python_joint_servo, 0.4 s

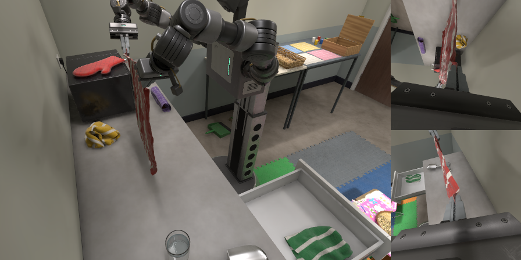R joints 114 10 -72 61 -69 26 74, 624 52 1398, 17 76 -63, 98 -13 11, 2. L joints 138 36 -131 55 -64 71 42, 624 349 1397, 23 -66 -71, 97 16 17, 2. Torso joints 808. Camera 766 1016 1739, -33 -70 -63, -90 43 0
right.servo_j([1.987, 0.179, -1.254, 1.064, -1.210, 0.453, 1.283])
right.gripper.move(0.002)
left.servo_j([2.405, 0.631, -2.285, 0.955, -1.109, 1.241, 0.737])
left.gripper.move(0.002)
torso.move(0.808)

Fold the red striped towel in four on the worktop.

right.servo_j([1.954, 0.273, -1.156, 1.385, -1.220, 0.360, 1.494])
right.gripper.move(0.000)
left.servo_j([2.490, 0.783, -2.155, 1.220, -1.222, 1.105, 0.785])
left.gripper.move(0.000)
